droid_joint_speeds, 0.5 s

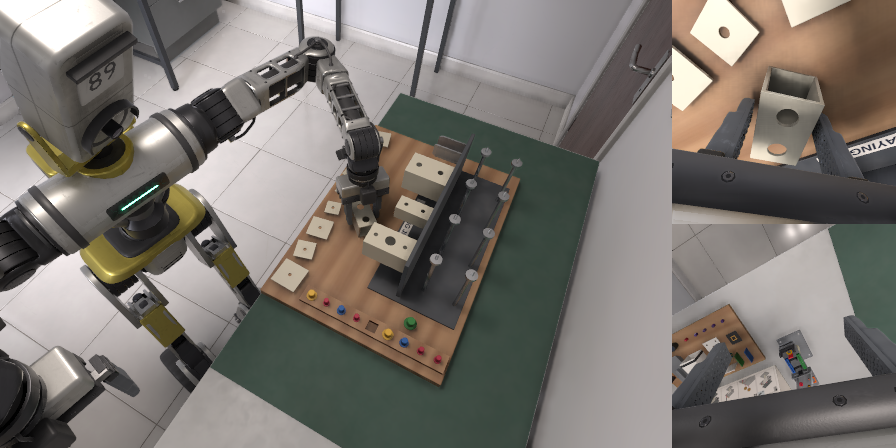R joints 150 36 -125 80 -47 104 -145, 420 -240 370, 0 0 -100, 0 100 0, 110. L joints -46 84 42 125 84 -79 0, 336 368 49, 15 -9 -98, 51 86 0, 57. Torso joints 383. Base. Camera 671 -102 877, -37 41 -83, 74 67 0

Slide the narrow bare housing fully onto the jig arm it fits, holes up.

[0.00, 0.00, 0.00, 0.00, 0.00, 0.00, 0.00, 0.00, 0.00, 0.00, -0.01, 0.00, -0.01, 0.01, 0.00, 0.65, 0.000, 0.000, 0.000, 0.000]
